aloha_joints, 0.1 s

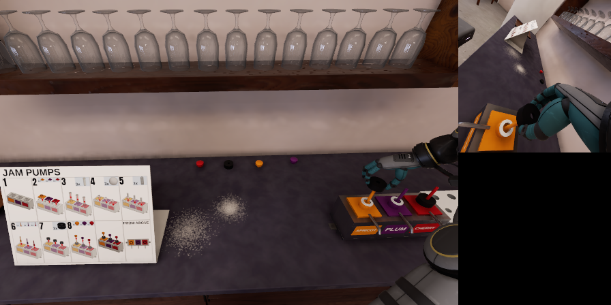R joints 74 45 46 55 9 96 -96, 421 -283 219, 3 4 -100, 49 87 6, 38, tips 13 13 105, 17 63 105, 3 64 105. Torso joints 578. Base. Camera 25 154 662, 78 -3 -63, -4 -100 0
[1.288, 0.783, 0.805, 0.954, 0.164, 1.668, -1.682, 0.47, 0.013, 0.013, 0.105, 0.017, 0.063, 0.105, 0.003, 0.064, 0.105, 0.578, 0.000, 0.000, 0.000]

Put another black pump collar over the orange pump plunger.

[1.275, 0.806, 0.795, 0.916, 0.149, 1.692, -1.689, 0.29, 0.014, 0.028, 0.102, 0.017, 0.055, 0.104, 0.004, 0.058, 0.104, 0.578, 0.000, 0.000, 0.000]
